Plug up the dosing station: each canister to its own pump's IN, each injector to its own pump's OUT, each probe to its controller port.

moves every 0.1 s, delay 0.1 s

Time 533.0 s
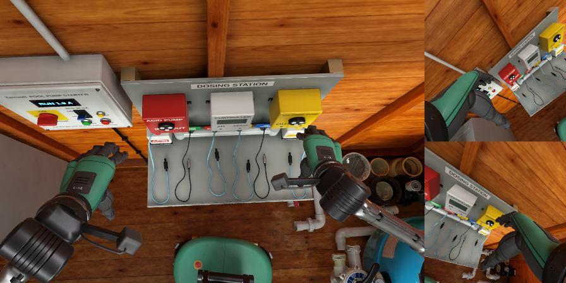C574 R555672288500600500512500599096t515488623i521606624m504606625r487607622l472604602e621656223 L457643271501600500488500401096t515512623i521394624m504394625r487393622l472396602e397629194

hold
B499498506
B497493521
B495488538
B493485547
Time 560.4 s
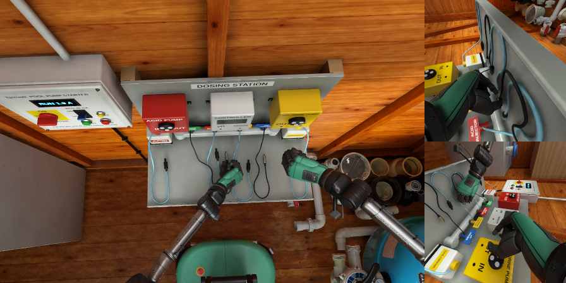C574 R565724302498564576400500498010t515529624i515565625m506543574r490540566l478539560e642678203 L523782309490554584401502487007t515469624i515438626m506456574r490459565l479461559e452727205

L499500502501501501500r500501501
hold
Lr500501501
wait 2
L499503500501500498500t500496500i500504500
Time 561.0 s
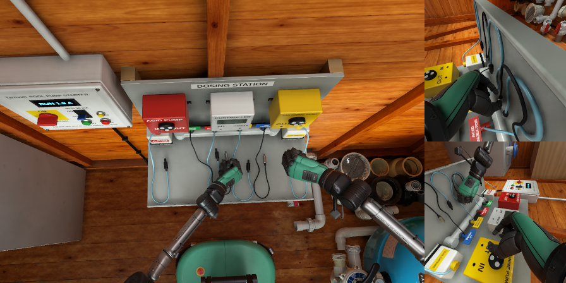C574 R565724302498564576400500498010t515529624i515565625m506543574r490540566l478539560e642678203 L523782309491553584401501488007t515469624i515438625m506456574r490460566l479461559e452726206

L499505500501501496500
L500505499501501495500i500505500
L500503500501501495500t500497500i500505500
L500502500501501495500t500497500i500505500
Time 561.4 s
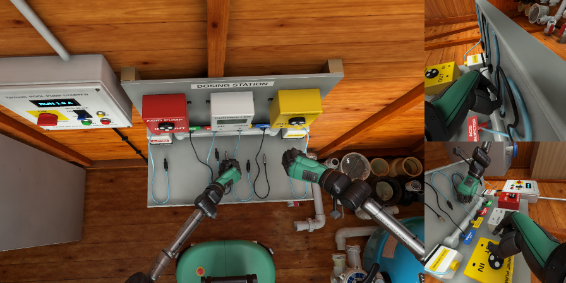C574 R565724302498564576400500498010t515529624i515565625m506543574r490540566l478539560e642678203 L523783309494553585401507489002t514466624i516442626m506456574r490460566l479461559e452726206

L500501500500500496500t501496500i501505500
L500499500500500497500t502496500i501506499
L500498500t502497499i501505498
Lt502493497i501508496m500500498r500500498l500499498
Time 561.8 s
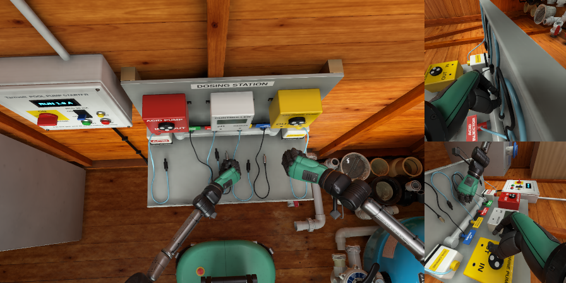C574 R565724302498564576400500498010t515529624i515565625m506543574r490540566l478539560e642678203 L523783309498553585401512490000t514464625i516446626m506456574r490460566l479461559e452726205

Lt502494498i501506498m500500497r500500497l501500497
L500499500t501495499i501504499m500500497
Lm500500497r500500497l501500498
Lm500500497r500500497l500499498
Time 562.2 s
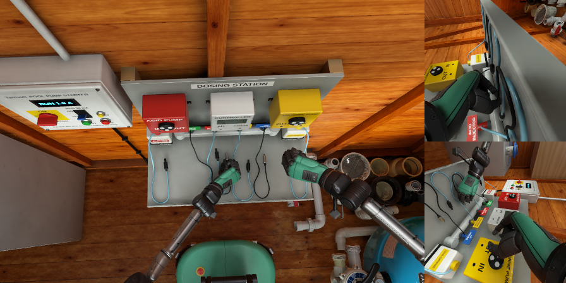C574 R565724302498564576400500498010t515529624i515565625m506543574r490540566l478539560e642678203 L523783309498553585401512490000t514464624i517446626m506456571r490460563l479461556e452726205

Lm500500497
L500496500
L500488500m500500498r499499499l500499499
L501474500499501500500
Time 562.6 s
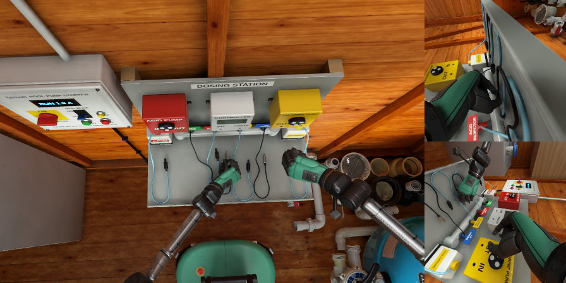C574 R565724302498564576400500498010t515529624i515565625m506543574r490540566l478539560e642678203 L523782309498553585401512490000t514464624i517446626m507456568r491460561l479460555e451726205

L502458499498503500500
L505448498498503501500t501495498i500506498r500499499
L510445495498503501500
L514444494498503500500t501494498i501507497l500500499
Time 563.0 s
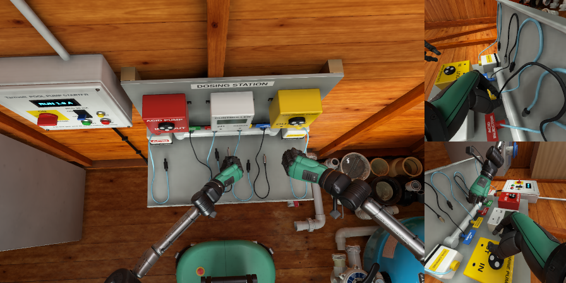C574 R565724302498564576400500498010t515529624i515565625m506543574r490540566l478539560e642678203 L525765308500554584401511493000t514464624i516446626m507456567r490459560l478459554e442721209

L516443495498503500500t501495499i501505498
L514447501498504500500e492479520
L510453511497504500500
L505466518498503500500
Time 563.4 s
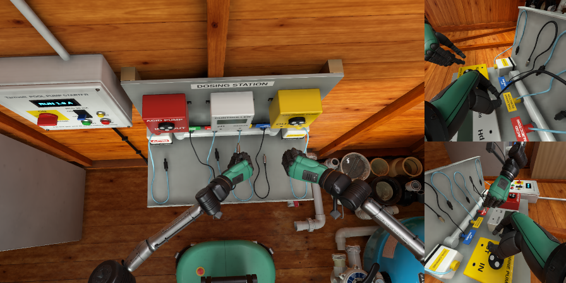C574 R565724302498564576400500498010t515529624i515565625m506543574r490540566l478539560e642678203 L530743306504557582400510498000t514465624i517446625m507456567r490458559l478459553e436713216

L501482519t501494498i501505498
L500495513499501500500
L500498506l501500501
Lt501495499
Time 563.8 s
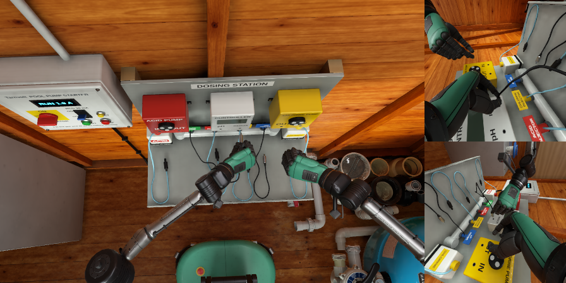C574 R565724302498565576400500498010t515529624i515565625m506543574r490540566l478539560e642678203 L532736313505559581400509500000t515464624i517446625m507456567r490458559l478459553e437706224

L499500500
L499500500
hold
hold
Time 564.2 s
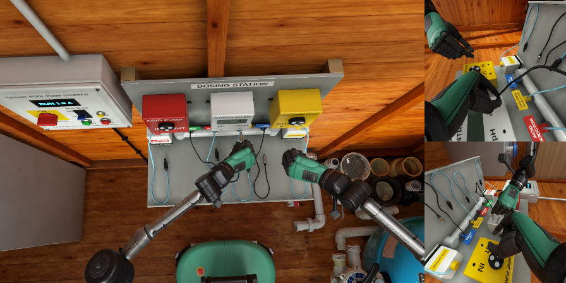C574 R565724302498564576400500498010t515529624i515565625m506543574r490540566l478539560e642678203 L531736313506559581400509500000t515465624i517446625m507456567r490458559l479459554e437705224

L500500501501498500500
L501500501501496500500
L502501502501494500500
L502500502502493500500
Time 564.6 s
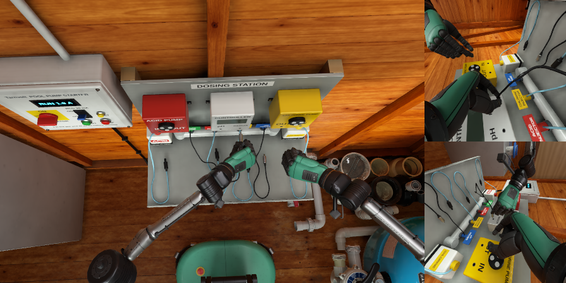C574 R565724302498564576400500498010t515529624i515565625m506543574r490540566l478539560e642678203 L532736313503558582400509497000t515465624i517446625m507456567r490458559l479459554e438707223

L500500503
L500499503
L499499504
L500500503
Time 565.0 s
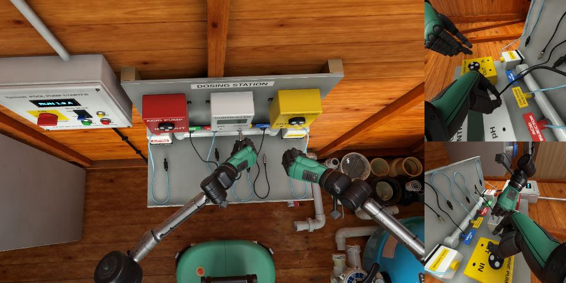C574 R565724302498564576400500498010t515529624i515565625m506543574r490540566l478539560e642678203 L532736315498557582401510492000t515465624i517446625m507456567r490458559l479459554e441710222

hold
hold
hold
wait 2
L499500501t501493498i500507498
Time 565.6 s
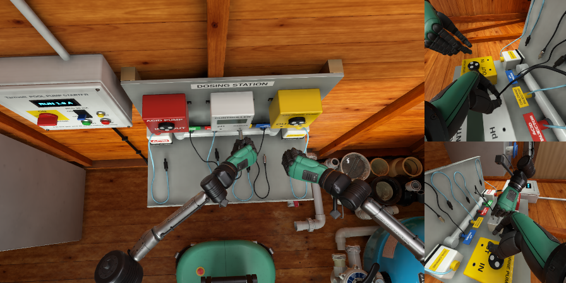C574 R565724302498564576400500498010t515529624i515565625m506543574r490540566l478539560e642678203 L532736315498557582401509492000t515465624i517446625m507456567r490458559l479459554e441710222

L499500502t501492498i501507498m500499499r500500499l500500499
L500500503m500499498r500499498
L500499504i501508498l500499498
L500499505499499500500
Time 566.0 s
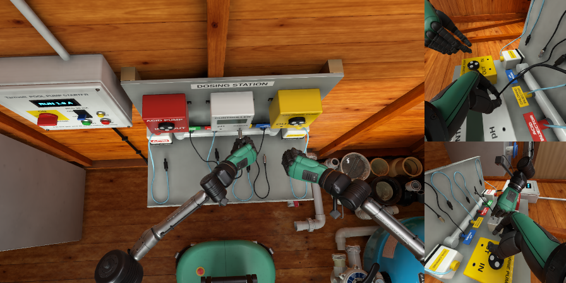C574 R565724302498564576400500498010t515529624i515565625m506543574r490540566l478539560e642678203 L532736316498557582401510492000t515464624i517446625m507455565r490458558l478459553e442710223

L499499506
L498499508499499500500t501489497i502510496m500500499r500500499
L498500509t501487496i502512496m500500498l500500499
L497500510t501485495i502513495
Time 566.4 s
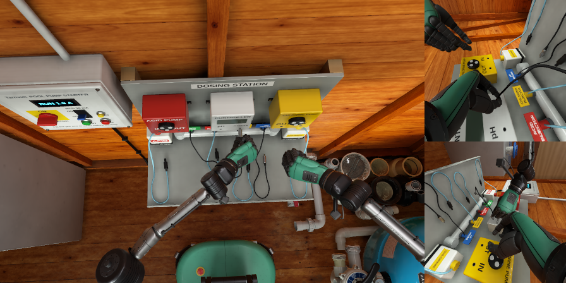C574 R565723301498564577400500498010t515529624i515565625m506543574r490540566l478539560e642678203 L532736318498558582401510491000t515465625i517448625m507455564r490457557l478458552e443709224

L496501511t501483494i502515494r500499499
L496500512t502481493i503516493
L496501512t502480493i503517493
L496501511
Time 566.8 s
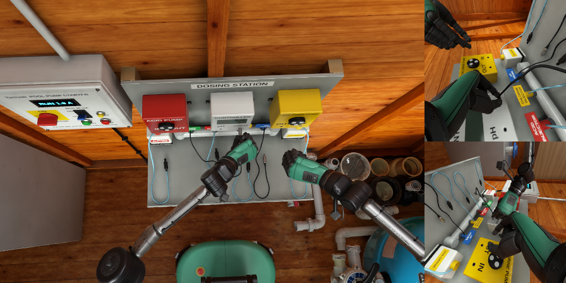C574 R565723301498564577400500498010t515529624i515565625m506543574r490540566l478539560e642678203 L532736319498558581401510491000t515465625i517449625m507455563r490457556l478458551e443708225

hold
hold
hold
hold
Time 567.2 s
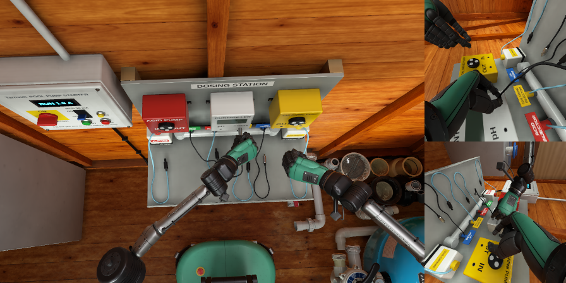C574 R565723301498564577400500498010t515529624i515565625m506543574r490540566l478539560e642678203 L532736319498558581401510491000t517465625i519449626m507455563r490457556l478458551e444707226

L496502505
L497502501
L499502499
L499502498
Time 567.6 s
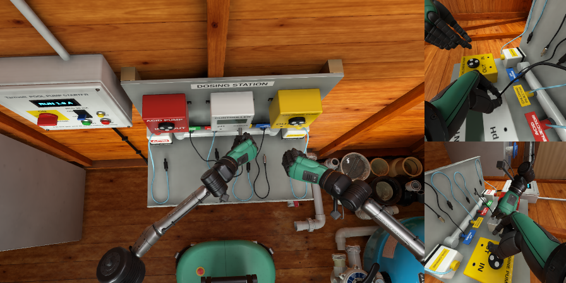C574 R565724302498564576400500498010t515529624i515565625m506543574r490540566l478539560e642678203 L532736319498558582401510490000t515464625i519448626m507455563r490457556l478458551e443708225

L499502498
hold
Lt504486495i501515493
Lt504484495i501517493
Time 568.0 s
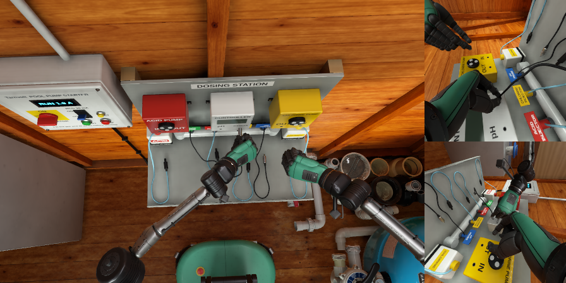C574 R565724302498564576400500498010t515529624i515565625m506543574r490540566l478539560e642678203 L532736319497558582401509490000t513461624i519448626m507455563r490457556l478458551e443709224

Lt504484494i500518492
Lt504487496i498515494
Lt504495498i501507497m500500501
Lt504497499i500505498m500500503r500501502l501501502
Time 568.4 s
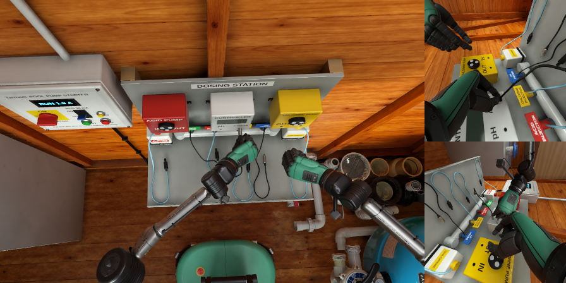C574 R565724302498564576400500498010t515529624i515565625m506543574r490540566l478539560e642678203 L532736318498557582401510490000t511457623i518452625m507455563r490457556l478458551e443709224

Lt504495499i500507497m500501504r500502503l501501503
L498502501r500502504l501501503
Lt505492499i501506498m500500503
Lm500500502l500500501
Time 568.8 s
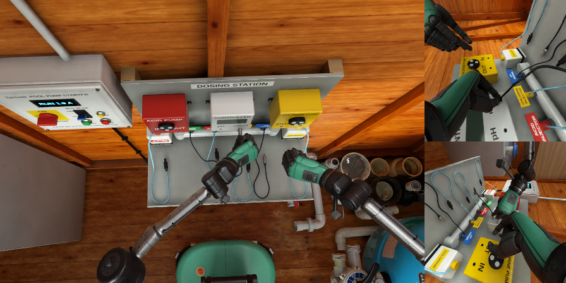C574 R565724302498564576400500498010t515529624i515565625m506543574r490540566l478539560e642678203 L532736318498558582401510491000t510460624i517453624m507456567r490459560l479460554e443709224

Lt505493498i501505498l500500501
L498501501t505499500i500499500m500500502r500500502l500500502
L498499500t505508501i498487502m500500505r500502503l501502503
L498496495t505511501i498482502m500500506r500502504l501502503
L499492487i497483501r500501503l500501503
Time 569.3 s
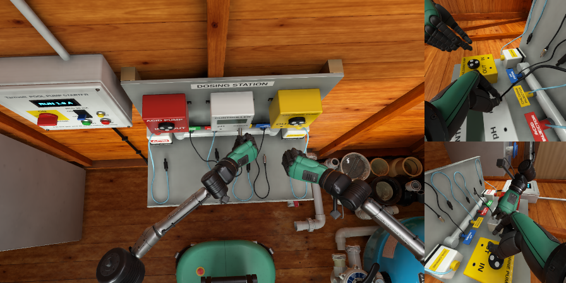C574 R565724302498564576400500498010t515529624i515565625m506543574r490540566l478539560e642678203 L532735317497558582401509490000t514465625i516444627m507456573r490460563l479461557e442709224

L499487474t501506500i499491499
L495488462i500498499r500499501
L488495453499500501500r500499501
L481505449498500502500
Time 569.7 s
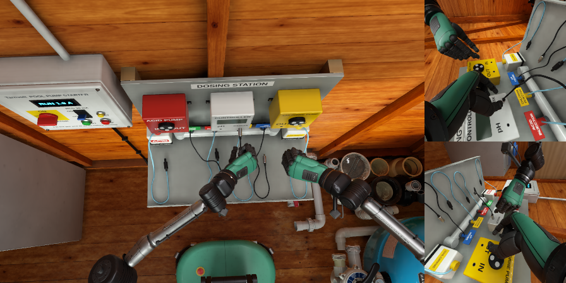C574 R565724302498565576400500498010t515529624i515565625m506543574r490540566l478539560e642678203 L530732306498558581401509490010t515470625i515435626m507456575r490460565l478461559e437710220

L477514450498500502500
L477523455498500502500
L480536465498500502500
L484546477498500502500
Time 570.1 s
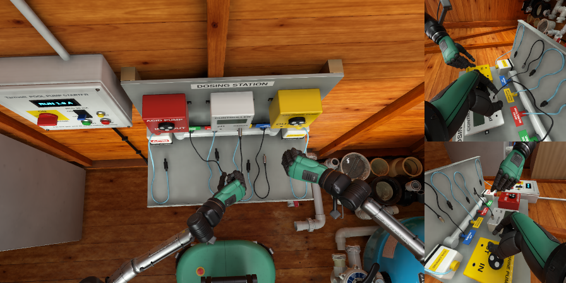C574 R565724302498564576400500498010t515529624i515565625m506543574r490540566l478539560e642678203 L519738287496560580401507490010t515471625i515436626m507456575r490460566l478461559e425713206

L489554489498500502500
L492557497498500502500
L493558501498500502500
L493555506498500501500
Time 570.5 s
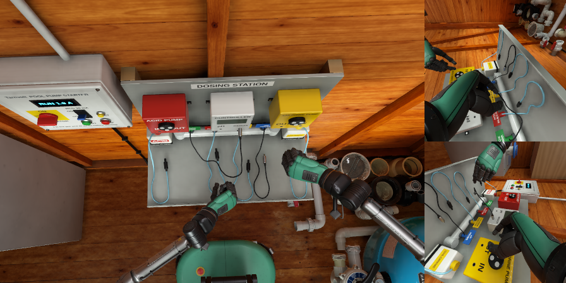C574 R565724302498564576400500498010t515529624i515565625m506543574r490540566l478539560e642678203 L515761283494562578401504490010t515471625i515436626m507456575r490460566l478461559e424717197

L494548517498500501500
L496537529
L498521539
L499508541
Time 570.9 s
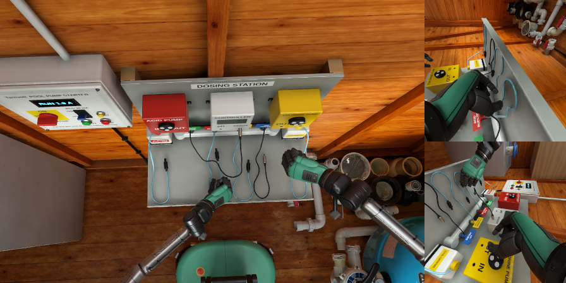C574 R565724302498564576400500498010t515529624i515565625m506543574r490540566l478539560e642678203 L513780295493563577401502490010t515471625i515436626m507456575r490460566l478461559e433720203

L499502538
L499502531
L498503524
L499503517
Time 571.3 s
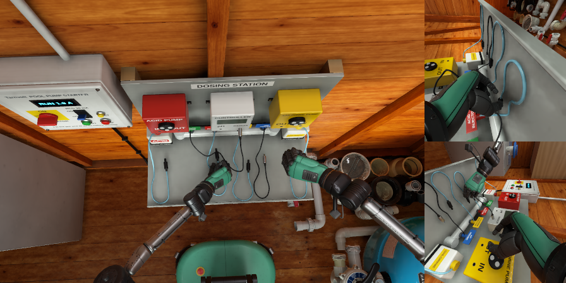C574 R565724302498564576400500498010t515529624i515565625m506543574r490540566l478539560e642678203 L514781307493563577401502490010t515471625i515436626m507456575r490460566l478461559e437717212

L499503511
L500502507
hold
hold
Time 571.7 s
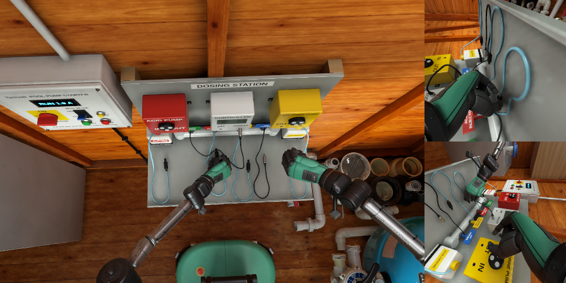C574 R565724302498564576400500498010t515529624i515565625m506543574r490540566l478539560e642678203 L514782312493563577401502490010t515471625i515436626m507456575r490460566l478461559e441715216

hold
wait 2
L500502499500501499500t500495500i501506500
L500504498500501497500
L500504499501500496500t500495500i501507500
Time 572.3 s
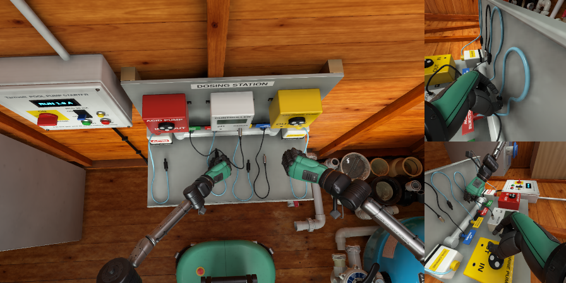C574 R565724302498564576400500498010t515529624i515565625m506543574r490540566l478539560e642678203 L514783311495563577400503491007t515469625i516438626m507456575r490460566l478461559e441715217

L500503499501500495500t500495500i500507500
L500502499501500495500t500499500i500507500
L499502499500500496500t502494499i501506498m500500499
L500500500500500497500t503488497i502511496m500500497r500500498l501499498
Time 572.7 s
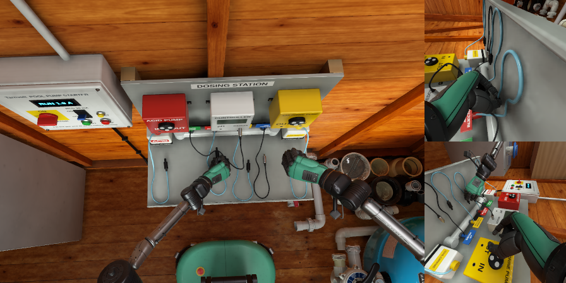C574 R565724302498564576400500498010t515529624i515565625m506543574r490540566l478539560e642678203 L514784311499563578401510491000t513466625i516445627m507456575r490460566l478461559e441716215

Lt503486497i502511496r500500497
L500500500t503485496i502511496m500500497l501500497
Lt503483496i502512496m500500497r500500497l500500498
L500500500i502511496m500500497r500500497l500500498
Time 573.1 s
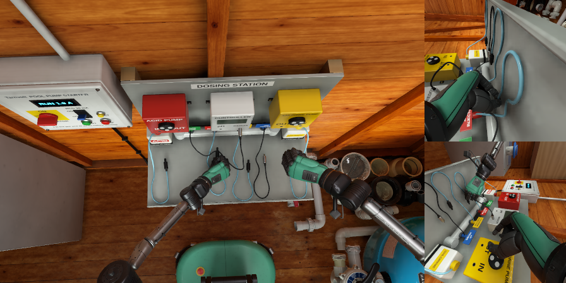C574 R565724302498564576400500498010t515529624i515565625m506543574r490540566l478539560e642678203 L514783311500563578401512491000t513465625i517449625m507456571r490460563l479461557e441716215

Lt503487497i501507497m500500497l500500498
L500499499i501509497m500500497r500500497l500499498
L500495495500500501500t503487496i501511496m500500497l500499498
L500491489499501502500t503489497i501511496m500500497r499499498
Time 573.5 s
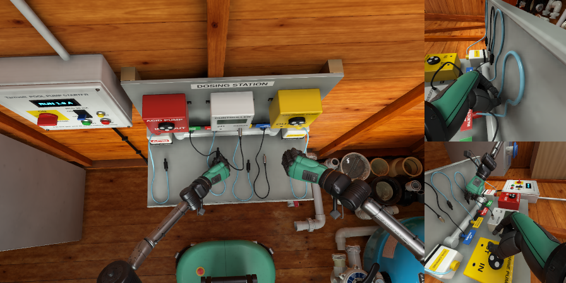C574 R565724302498564576400500498010t515529624i515565625m506543574r490540566l478539560e642678203 L514783311500563578401511491000t513463625i517446626m507456567r491460560l479460554e441716215

L500490472499501502500t502490498i500510497
L499491456499501503500m499500500
L496489446499501505500t503490497m500500501r500499500
L492484449498502506500t503488496i502512496
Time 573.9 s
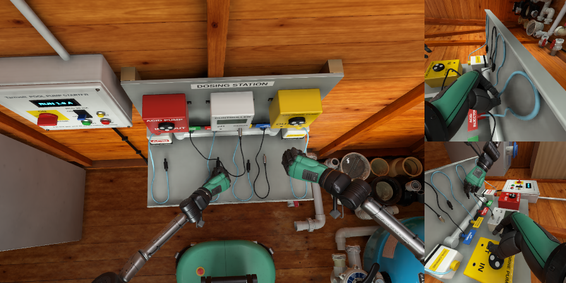C574 R565724302498565576400500498010t515529624i515565625m506543574r490540566l478539560e642678203 L513779298498564577401507492000t512463626i516446626m506456565r490459558l478459553e433718207

L483473467498503506500i502513496m500500499r500499499
L473462488498503506500t503486496i502514495m500499498l500499499
L467456505498502506500t504485495i503515494r500499498
L466456514497502505500t504484495i503516494m500499498l500499498
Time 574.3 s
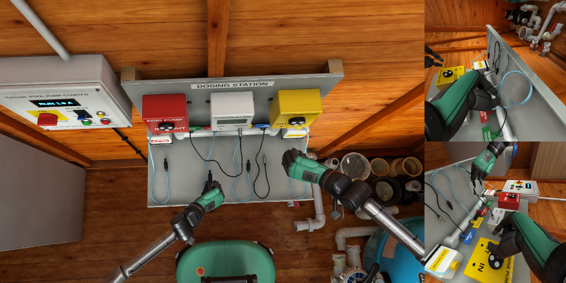C574 R565724302498564576400500498010t515529624i515565625m506543574r490540566l478539560e642678203 L502765287495565576400497496000t513463625i516446626m506455564r490458557l478459552e416707201

L466455518497502505500
L466454518498502505500r500499499
L467456521498502505500
L469459526498502505500t503486496i502515495
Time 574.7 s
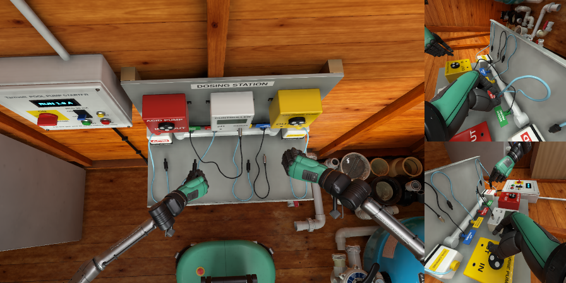C574 R565724302498564576400500498010t515529624i515565625m506543574r490540566l478539560e642678203 L490749293493566574400490499000t513462625i517446626m506455563r490457556l478458551e408693205

L475468534498501505500t502487496i501514495
L483478538498501504500t502491498i500510497
L490489532t502490497m500501502r500501502l501501502
L495495521499501501500m500501503
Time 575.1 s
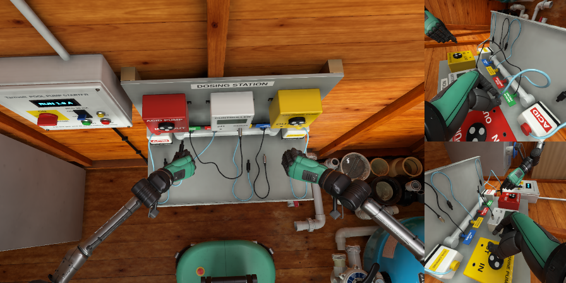C574 R565724302498564576400500498010t515529624i515565625m506543574r490540566l478539560e642678203 L481738308490567573401483501000t513464626i516447626m506455563r490457556l478458551e408682211

L499498509r500501502
L500498503
hold
hold
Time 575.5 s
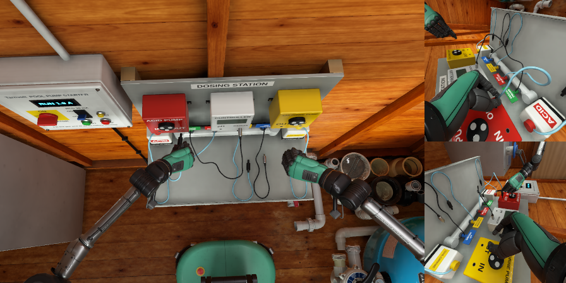C574 R565724302498564576400500498010t515529624i515565625m506543574r490540566l478539560e642678203 L481737312490568573402483502000t513464626i516447626m506456566r490458558l479459553e410682215

hold
L500500500500498500500
L501500500500496500500
L502500500499492500500
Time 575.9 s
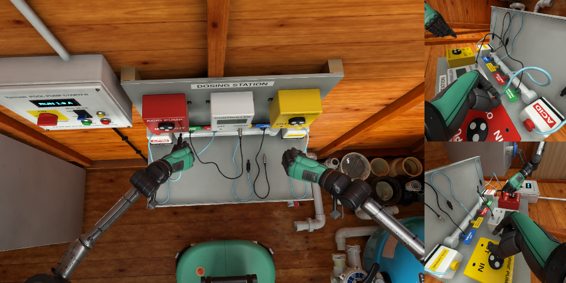C574 R565724302498564576400500498010t515529624i515565625m506543574r490540566l478539560e642678203 L481737312488568572401483499000t513464626i516447626m506456566r490458558l479459553e410682215

L502500500497489500500
L502500500497490500500
L502500501498492500500
L501500502499495500500
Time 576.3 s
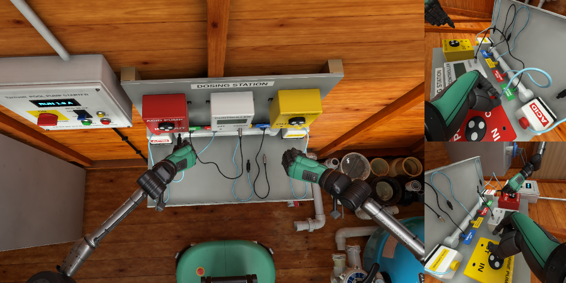C574 R565724302498564576400500498010t515529624i515565625m506543574r490540566l478539560e642678203 L481738312479570568402483488000t513464626i516447626m506456566r490458558l479459553e411683216

L500499503500498500500
L500499503
L500500502
L500500501
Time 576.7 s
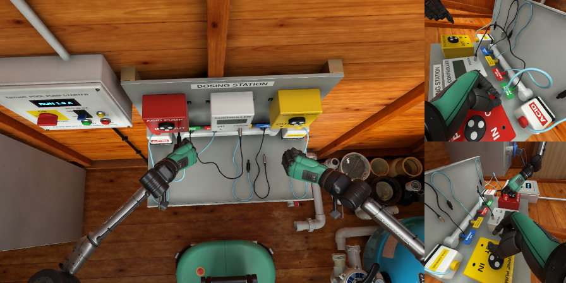C574 R565724302498564576400500498010t515529624i515565625m506543574r490540566l478539560e642678203 L481737313477570567403483485000t513464626i516447626m506456566r490458558l479459553e412684217

hold
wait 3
L499500502t503487496i502510496l500500501
L499500503t503486496i502511496m500500499l500499500
L500499505r500500499
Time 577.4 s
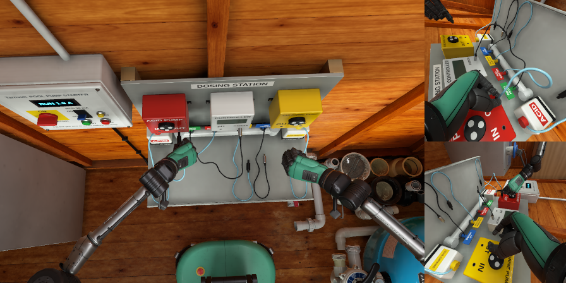C574 R565724302498564576400500498010t515529624i515565625m506543574r490540566l478539560e642678203 L481738313477570567403483485000t513464626i516448626m506456566r490458558l479459553e413684217

L500499505t503485496i502511496m500500498l500500499
L500499505
L499500505
L499499506
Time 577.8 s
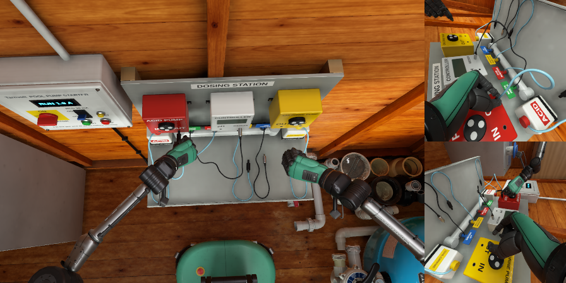C574 R565724302498564576400500498010t515529624i515565625m506543574r490540566l478539560e642678203 L481738315477570567403483485000t513465626i518449625m506456564r490458558l478459552e414684218

L499499507t502483495i501511496r499499499l500499499
L499499508t502480494i501513495m500499499
L498500508t503479494i502515494r500499499
L497499510t503477493i502516493
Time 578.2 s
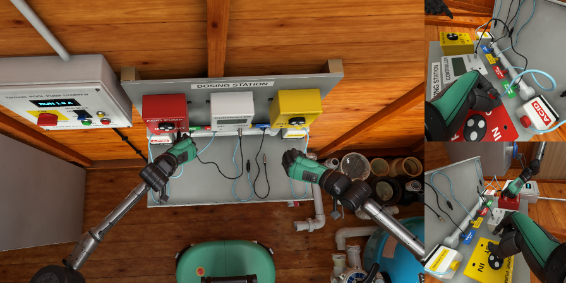C574 R565723302498564577400500498010t515529624i515565625m506543574r490540566l478539560e642678203 L481738317477571567403483485000t514466626i518450625m506456564r490457557l478458552e415684219

L496499511t503475492i503518492r500500499
L496499513t502473491i503519492
L495499514
hold
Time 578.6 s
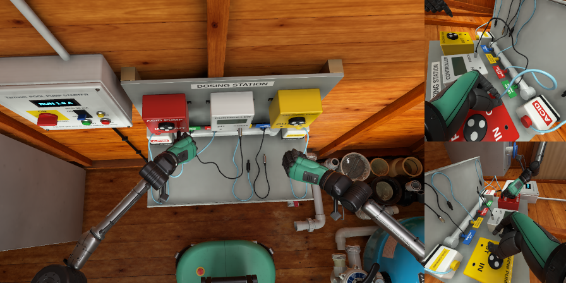C574 R565723301498564577400500498010t515529624i515565625m506543574r490540566l478539560e642678203 L481737318477571567403483485000t515465626i517449625m506455563r490457556l478458551e416684220

hold
hold
L497500505
L498500501
L499501499
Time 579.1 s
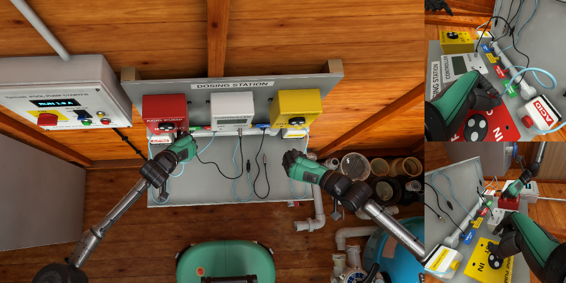C574 R565723301498564577400500498010t515529624i515565625m506543574r490540566l478539560e642678203 L481737318477571567403483485000t515465626i517449625m506455563r490457556l478458551e416684221

L499501497
hold
Lt503477492i503518492
L500500499500501500500t503479493i503516493
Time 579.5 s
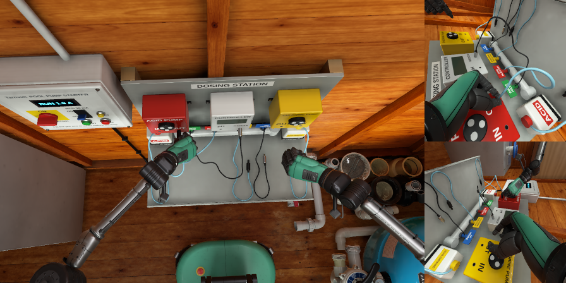C574 R565724302498565576400500498010t515529624i515565625m506543574r490540566l478539560e642678203 L481737318477570567403483485000t513464626i517449626m506455563r490457556l478458551e415684220

L500500499t503477492i503519492
Lt503476491i503521491
Lt504475491
R500501500
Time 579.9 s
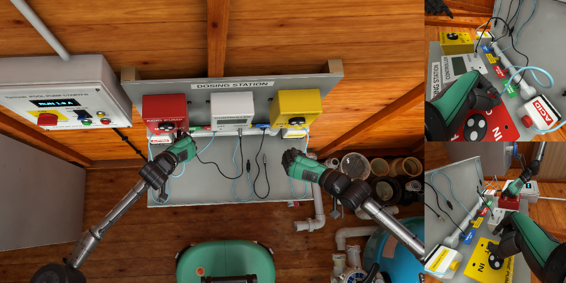C574 R565724302498564576400500498010t515529624i515565625m506543574r490540566l478539560e642678203 L481738318478570568403483486000t513463626i516448626m506455563r490457556l478458551e415684219

R499507500t500505499i500495499m500500499r500500499l501500499 L500499499t503483494i502514494m500501502r500501502l501501501
R497517499t500499500i499500500m499500500r499500500l501500500 L500498499t502497498i500499499m500500506r500501504l501501503
R493531499t500500501 L502495496t502507498i498487500m500502508r500502508l501502504
R490543500t500498501i500502501 L503491492t503509499i499488499m500503506l501502507
